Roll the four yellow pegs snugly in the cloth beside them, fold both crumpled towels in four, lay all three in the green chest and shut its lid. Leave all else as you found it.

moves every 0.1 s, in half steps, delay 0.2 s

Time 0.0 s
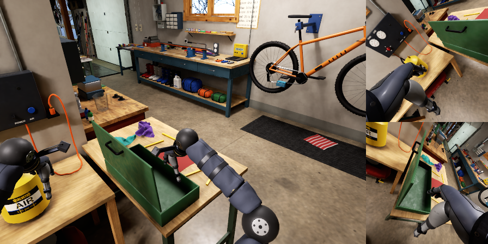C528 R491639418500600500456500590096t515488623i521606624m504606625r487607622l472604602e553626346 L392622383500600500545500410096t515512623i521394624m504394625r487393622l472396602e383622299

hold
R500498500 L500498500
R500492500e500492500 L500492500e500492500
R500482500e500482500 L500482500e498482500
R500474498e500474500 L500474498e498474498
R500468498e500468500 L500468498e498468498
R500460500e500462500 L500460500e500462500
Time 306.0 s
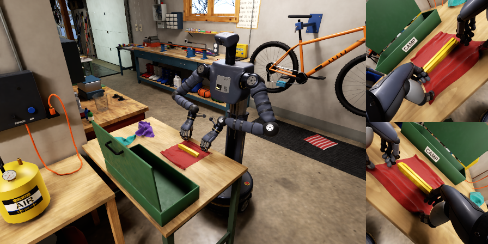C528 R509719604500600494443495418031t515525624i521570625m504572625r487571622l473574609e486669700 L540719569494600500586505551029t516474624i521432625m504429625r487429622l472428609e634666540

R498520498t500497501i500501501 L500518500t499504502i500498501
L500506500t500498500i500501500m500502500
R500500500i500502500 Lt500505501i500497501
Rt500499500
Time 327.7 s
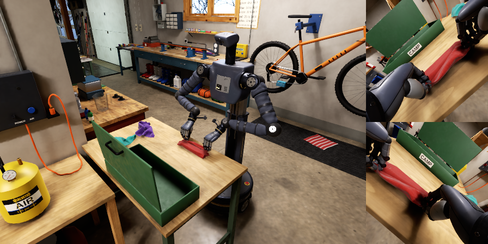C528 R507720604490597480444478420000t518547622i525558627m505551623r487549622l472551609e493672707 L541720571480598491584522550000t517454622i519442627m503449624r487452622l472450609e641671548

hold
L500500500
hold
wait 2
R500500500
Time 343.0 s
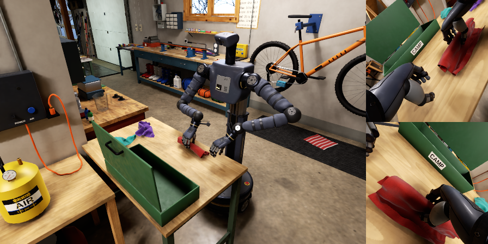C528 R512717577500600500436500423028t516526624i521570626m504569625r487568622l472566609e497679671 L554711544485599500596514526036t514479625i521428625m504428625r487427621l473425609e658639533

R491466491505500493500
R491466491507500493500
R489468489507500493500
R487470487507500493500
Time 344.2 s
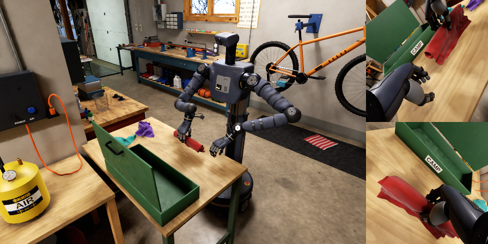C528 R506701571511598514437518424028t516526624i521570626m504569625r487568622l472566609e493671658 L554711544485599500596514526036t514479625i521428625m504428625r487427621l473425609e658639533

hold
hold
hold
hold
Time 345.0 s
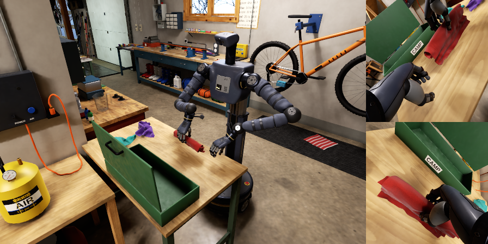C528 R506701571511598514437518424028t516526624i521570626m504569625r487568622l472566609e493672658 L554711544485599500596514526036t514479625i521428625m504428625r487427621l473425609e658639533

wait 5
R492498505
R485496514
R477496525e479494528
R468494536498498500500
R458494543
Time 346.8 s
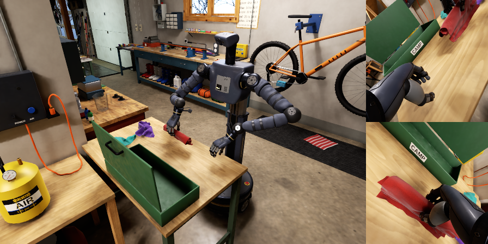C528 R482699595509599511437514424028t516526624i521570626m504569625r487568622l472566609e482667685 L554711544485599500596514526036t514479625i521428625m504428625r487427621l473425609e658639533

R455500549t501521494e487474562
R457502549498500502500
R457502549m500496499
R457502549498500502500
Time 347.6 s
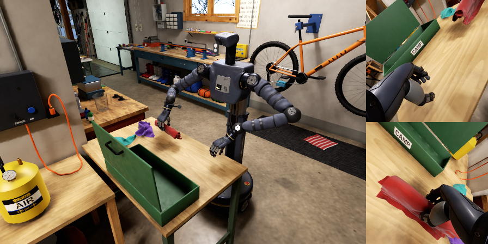C528 R463701616506599509437511423028t516526624i521570626m504569625r487567622l472566609e480657710 L554711544485599500596514526036t514479625i521428625m504428625r487427621l473425609e658639533

R484502518 L500500500
R493500509
hold
hold
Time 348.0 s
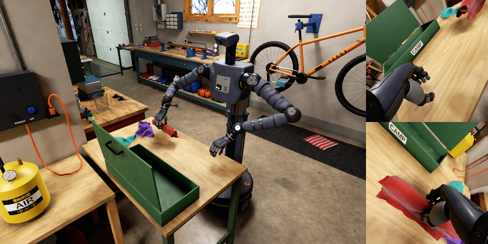C528 R460701620507599509437511423028t516526624i521570626m504569625r487567622l472566609e480654715 L554711544485599500596514526036t514479625i521428625m504428625r487427621l473425609e657639533

hold
hold
hold
hold
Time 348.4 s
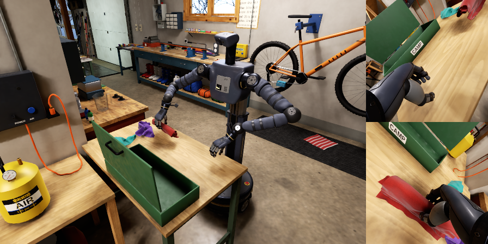C528 R460701620506599509437511423028t516526624i521570626m504569625r487567622l472566609e480654715 L554711544485599500596514526036t514479625i521428625m504428625r487427621l473425609e657639533

hold
R500500500498500500500
R500502500
R498504502
R498508504
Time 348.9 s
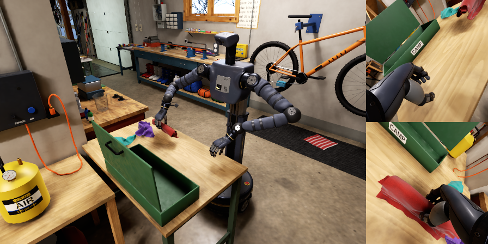C528 R460701620506599508437510423028t516526624i521570626m504569625r487567622l472566609e480654715 L554711544485599500596514526036t514479625i521428625m504428625r487427621l473425609e657639533

R497516506
R495520509
R493522511
R495522511
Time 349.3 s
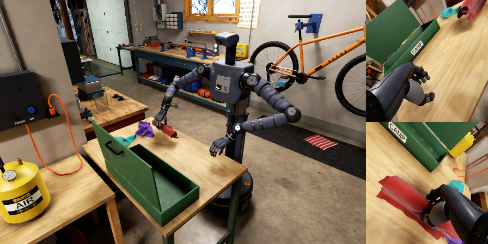C528 R460705621506599508437510423028t516526624i521570626m504569625r487567622l472566609e481654717 L554711544485599500596514526036t514479625i521428625m504428625r487427621l473425609e657639533

R497520508
R499518508
R503518512498500500500
R508518515
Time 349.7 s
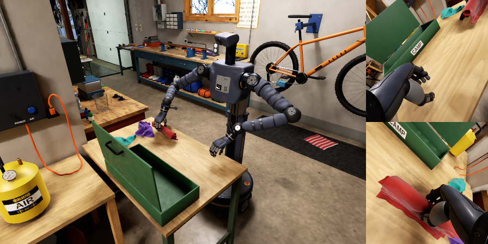C528 R459709623506599508437510423028t516526624i521570626m504569625r487567622l472566609e482654718 L554711544485599500596514526036t514479625i521428625m504428625r487427621l473425609e657639533

R512514519
R514514521
R514514521498500502500
R516514518
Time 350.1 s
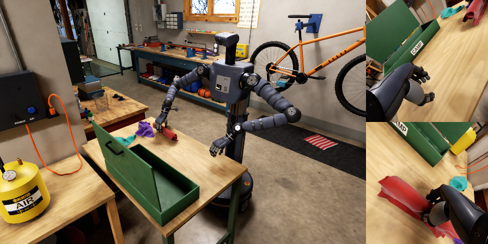C528 R461712626506600507437509423028t516526624i521570626m504569625r487567622l472566609e483654722 L554711544485599500596514526036t514479625i521428625m504428625r487427621l473425609e657639533

R516512518
R514512519498500500500
R514512517
R516512518498500502500
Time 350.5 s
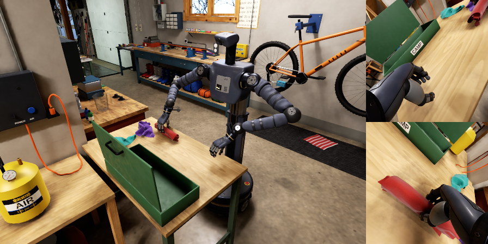C528 R464716631505600506437508423028t517526624i521570626m504569625r487567622l472566609e485652726 L554711544485599500596514526036t514479625i521428625m504428625r487427621l473425609e658639533

R514512519
R514512519
R514512517498500500500
R516512518496502502500
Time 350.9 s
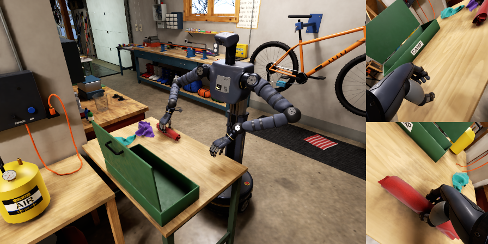C528 R467719635504600505437506423028t517526624i521570626m504569625r487567622l472566609e487651730 L554711544485599500596514526036t514479625i521428625m504428625r487427621l473425609e657639533

R516512518496502504500
R514512519496500504500
R514512517494500503500
R511510513496500502500
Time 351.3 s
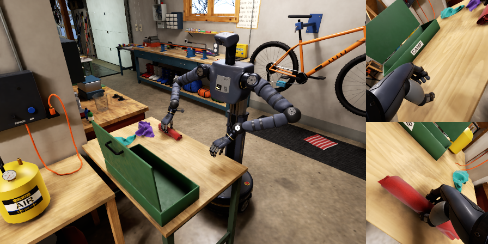C528 R470721638502600502436503423028t517526624i521570626m504569625r487567622l472566609e490649734 L554711544485599500596514526036t514479625i521428625m504428625r487427621l473425609e657639533

R509506509498500502500
R505504506498500502500
R502502502
hold
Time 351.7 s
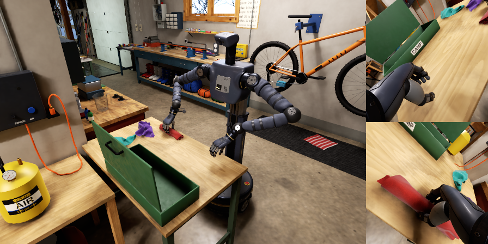C528 R472723640500600500436500423028t517526624i521570626m504569625r487567622l472566609e491649736 L554711544485599500596514526036t514479625i521428625m504428625r487427621l473425609e657639533

hold
hold
R500504500
Rt500516496i500490498r500497499l500501500e494496497
Rt499504499i500497499m501500500r500502499l500506500
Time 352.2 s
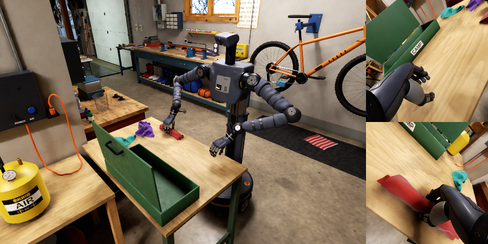C528 R472723640500600499436500423028t517526624i521570626m504569625r487567622l472566609e491649736 L554711544485599500596514526036t514479625i521428625m504428625r487427621l473425609e657639533

R500500500502500500500t498497500i500501500m501502501r500505499l500508500
Rt498496500i500502500m500503501
Rt499496500
Rt499495500i500503500m500503500r500503500l500503500
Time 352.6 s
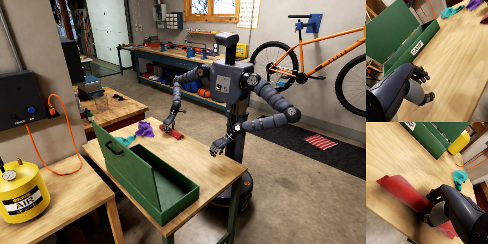C528 R472723640500600500436500423033t515523624i521572626m504571626r487571621l472573609e490648736 L554711544485599500596514526036t514479625i521428625m504428625r487427621l473425609e658639533

Rt500495500i500504500m500504500r500504500l500504500
R500498500m500503500
Rt500499500i500501500
Rt500497500i500502500m500503500r500504500l500504500
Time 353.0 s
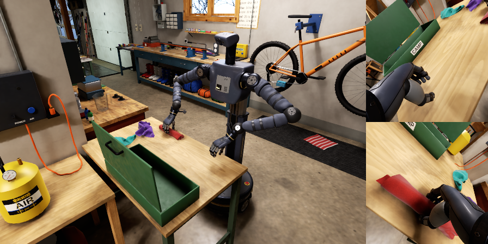C528 R472723640500600500436500423043t515518625i521576626m504575626r487575621l472577609e490648736 L554711544485599500596514526036t514479625i521428625m504428625r487427621l473425609e658639533

R500496500t500497500i500503500m500504500r500504500l500505500
R500492500
hold
hold
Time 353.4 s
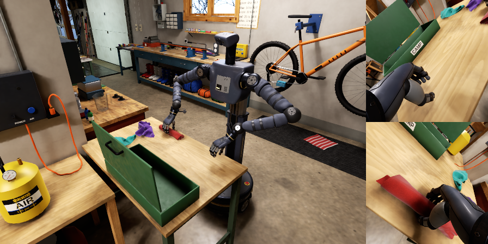C528 R472722640500600500436500423049t515515625i521579626m504579626r487579621l472582609e490648736 L554711544485599500596514526036t514479625i521428625m504428625r487427621l473425609e658639533

hold
R500492500t500499500i500501500r500501500
R500482500t500498500i500502500m500502500r500502500l500501500
R500468502
R500456502l500501500
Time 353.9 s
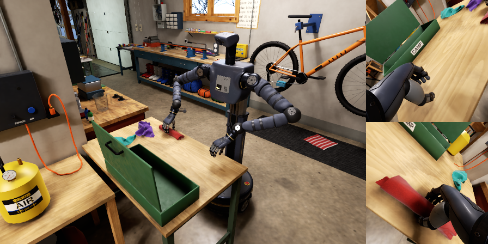C528 R472721640500600500436500423050t515514624i521579626m504579626r487580621l472582609e490647736 L554711544485599500596514526036t514479625i521428625m504428625r487427621l473425609e658639533

R496450500500506500500
R488448501498514500500m500499500
R476450503500522500500i500499500
R462452502500524500500t500501500r500499500l500499500
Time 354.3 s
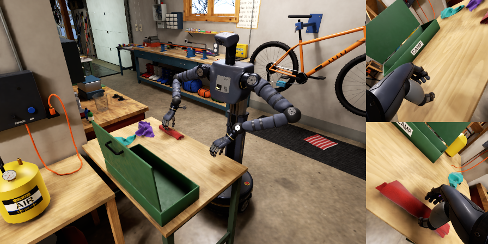C528 R471710640500600500432500426053t515513625i521581626m504581626r487581621l472583609e488641737 L554711544485599500596514526036t514479625i521428625m504428625r487427621l473425609e658639533

R454456503500524498500
R450458503500524500500m500499500r500498500l500498500
R452462501500526500500t501505499i500497499m500498499
R456466501500528500500t500503500i500498500r500498500l500498500
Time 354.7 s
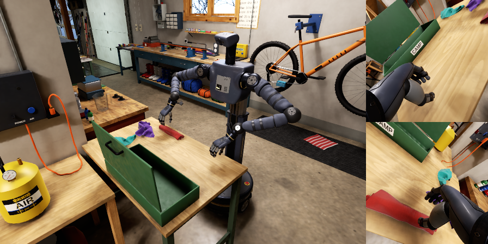C528 R463702641500600500421500438052t515513625i521580626m504580626r487581621l472582609e486638736 L554711544485599500596514526036t514479625i521428625m504428625r487427621l473425609e658639533

R458468501500530500500t500506500i500497500m500498500
R460470498502532500500t500501500m500498500r500498500l500498500
R462474498500530500500t500504500i500497500
R468480498500526500500t500499500i500499500m501500500r500498500
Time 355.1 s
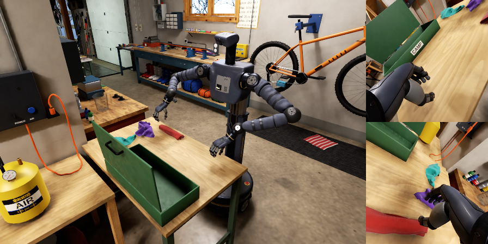C528 R452693641500600500409500459043t515519624i521577625m504577625r487578621l473580609e484642732 L554711544485599500596514526036t514479625i521428625m504428625r487427621l473425609e658639533

R476488499500518500500m500499500r500499500
R486492498500512502500
R492496501
hold
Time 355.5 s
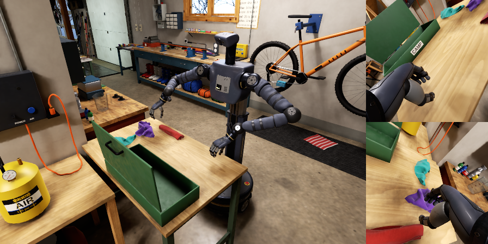C528 R447690641500600499404500473043t515518624i521576625m504576625r487577621l473579609e483645728 L554711544485599500596514526036t514479625i521428625m504428625r487427621l473425609e658639533

R500500500
hold
hold
hold
R498502496500504500500l500499500
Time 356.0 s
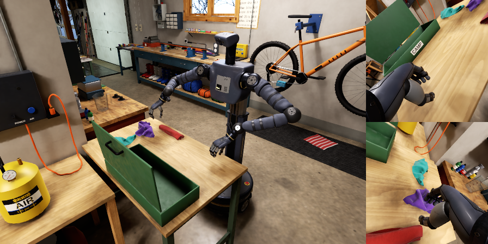C528 R447690641500600500403500474043t515518624i521576625m504576625r487577621l473579609e483646728 L554711544485599500596514526036t514479625i521428625m504428625r487427621l473425609e658639533

R493504493500510500500i500499500r500499500l500498500
R489510487500518500500t500505500i500497500m500499500
R484518482500524502500t500502500i500498500m500498500r500498500l500498500
R479526476500530502500t500505500i500497500r500498500
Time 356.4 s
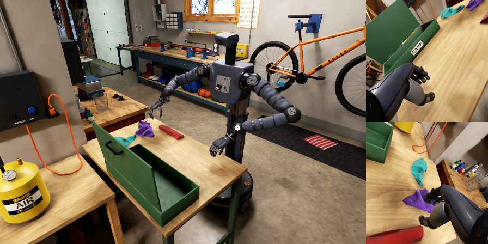C528 R445691639500600499402500481042t515519624i521575625m504576625r487576621l473578609e482649725 L554711544485599500596514526036t514479625i521428625m504428625r487427621l473425609e658639533

R477532474502532502500t500501500i500499500m500498500r500497500l500498500
R477536474502532502500t500503500i500498500m500499500r500498500
R479538476500534504500t500499500i500499500m500501500r500498500l500498500
R479542476500534504500t500504499i500497499m500499500
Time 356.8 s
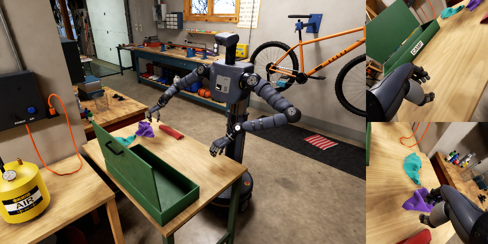C528 R440699633498600501400498507035t515522624i521572625m504573625r487573621l473576609e482660712 L554711544485599500596514526036t514479625i521428625m504428625r487427621l473425609e658639533

R481544476500532504500t500499500i500499500m500501500r500499500l500498500
R483546478500530504500t500504500i500498500m500499500l500499500
R484546482500526504500t500499500i500501500m500498500e507520451
R489538487500518502500t500499500i500501500e504512463
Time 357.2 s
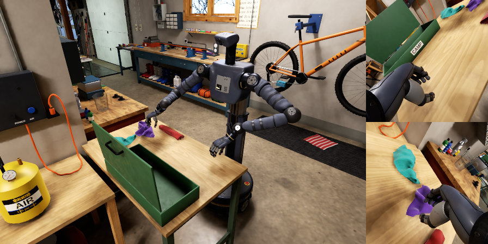C528 R436709628496600502405496530032t515524624i521570625m504573625r487572621l473574609e484667699 L554711544485599500596514526036t514479625i521428625m504428625r487427621l473425609e658639533

R493524491500512502500
hold
R500502500
hold
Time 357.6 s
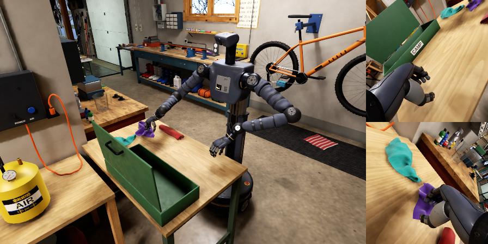C528 R434713627495600502407495538033t515523624i521571625m504571625r487572621l473574609e485669693 L554711544485599500596514526036t514479625i521428625m504428625r487427621l473425609e657639533

hold
R500504500
R500510500
R500522500
R500530502
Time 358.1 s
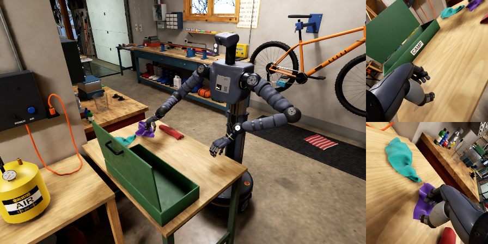C528 R434715627495600502407495537033t515523624i521571625m504571625r487572621l473574609e485670694 L554711544485599500596514526036t514479625i521428625m504428625r487427621l473425609e657639533

R500534500
R500534500
R500526500
R500516500
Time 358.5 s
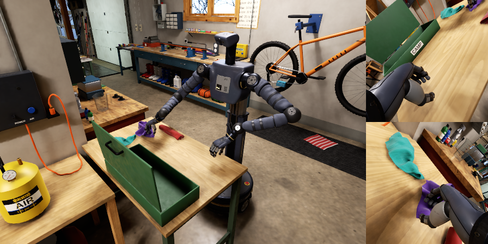C528 R434721627495600502407495537033t515523624i521571625m504571625r487572621l473574609e487671693 L554711544485599500596514526036t514479625i521428625m504428625r487427621l473425609e657639533

hold
hold
hold
R500502502
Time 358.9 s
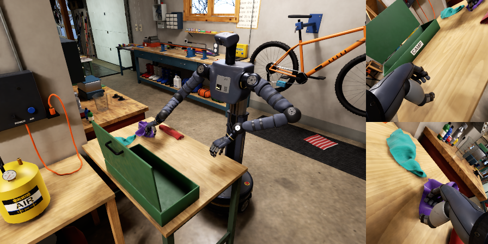C528 R434723627495600502407495537033t515523624i521571625m504571625r487572621l473574609e488672693 L554711544485599500596514526036t514479625i521428625m504428625r487427621l473425609e657639533

R500504502
hold
R500504500
R500504500
R500504500
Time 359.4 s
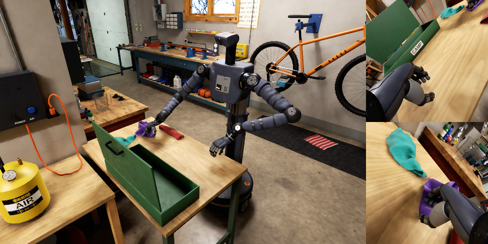C528 R434724627495600502407495537033t515523624i521571625m504571625r487572621l473574609e488672693 L554711544485599500596514526036t514479625i521428625m504428625r487427621l473425609e657639533

R500506500
hold
R498506500t501503500i500498500r500494500l500495500
R498508500t501513498i500494499m500497500
R498508502t502523493i500488497m500494498
R496508502t503529490i500485496m500491498r500497500l500497500
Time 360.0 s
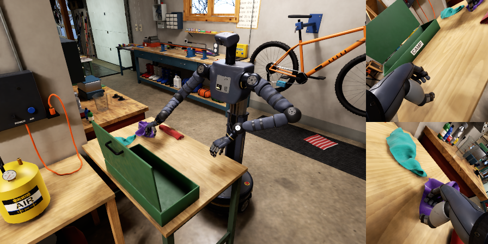C528 R434724627495600502407495537029t515526624i521569625m504571625r487568621l473570609e488672693 L554711544485599500596514526036t514479625i521428625m504428625r487427621l473425609e657639533

R496504502500500500500i500488497m500492498r500497500l500496500
R498502500t501510496i500492498m500494499r500496500l500495500
R498506500t502509497i499491497m500495499r500496500l500495500
Rt501507498i499492498r500496500l500496500
